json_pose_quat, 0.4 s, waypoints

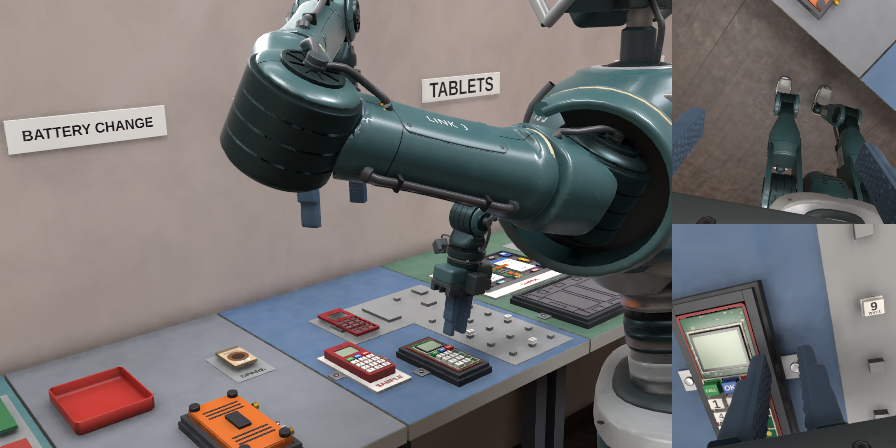R 333 -263 870, 11 10 -99, -43 -89 -14, 21. L 327 202 1211, -1 -1 -100, 0 -100 1, 110. Base. Camera -46 920 1401, 45 -86 -26, -89 -45 -4
{"right": {"position": [0.333, -0.263, 0.870], "rotation": [0.060, -0.972, 0.224, -0.044], "gripper": 0.021}, "left": {"position": [0.327, 0.202, 1.211], "rotation": [0.003, 1.000, -0.001, -0.003], "gripper": 0.110}, "base": [0.000, 0.000, 0.000]}

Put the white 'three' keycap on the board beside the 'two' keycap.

{"right": {"position": [0.360, -0.426, 0.870], "rotation": [0.020, -0.974, 0.225, -0.007]}}
